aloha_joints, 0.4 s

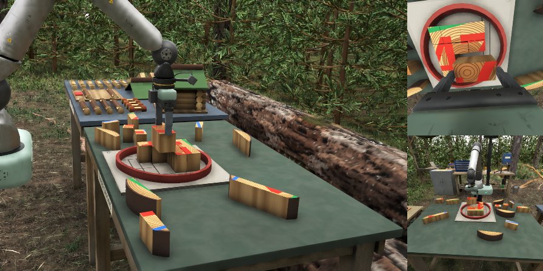R joints 4 25 -4 107 2 48 -8, 522 -57 153, 0 0 -100, -1 -100 0, 98. Torso joints 531. Base. Camera 170 -1289 497, 35 89 -28, 93 -36 4
[0.067, 0.434, -0.064, 1.874, 0.032, 0.835, -0.140, 0.89, 0.531, 0.000, 0.000, 0.000]

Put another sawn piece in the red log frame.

[0.053, 0.440, -0.058, 1.871, 0.033, 0.832, -0.128, 0.80, 0.531, 0.000, 0.000, 0.000]
